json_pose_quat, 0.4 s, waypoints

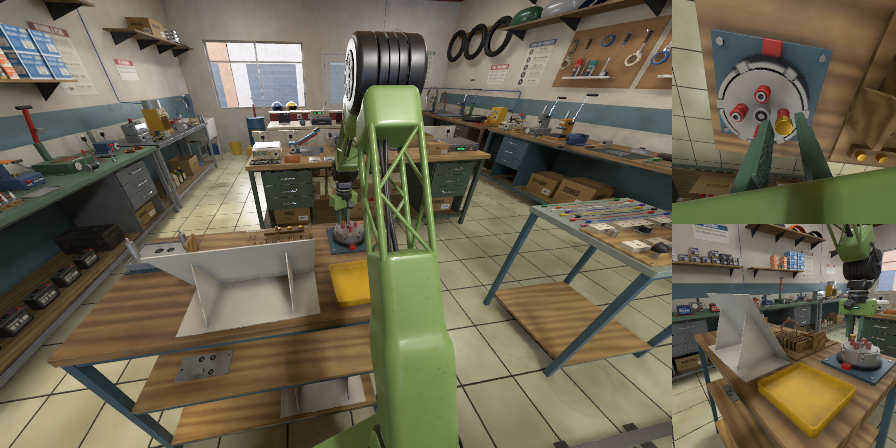R 789 -179 98, 0 1 -100, -18 98 1, 28. Base. Head -22 32. Camera 23 161 623, 78 -31 -54, -37 -93 0
{"arm": {"position": [0.789, -0.179, 0.098], "rotation": [0.002, -0.092, 0.996, 0.003], "gripper": 0.028}, "base": [0.000, 0.000, 0.000], "head": [-0.381, 0.565]}

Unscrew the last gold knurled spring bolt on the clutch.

{"arm": {"position": [0.789, -0.180, 0.097], "rotation": [0.005, 0.069, 0.998, 0.009]}}
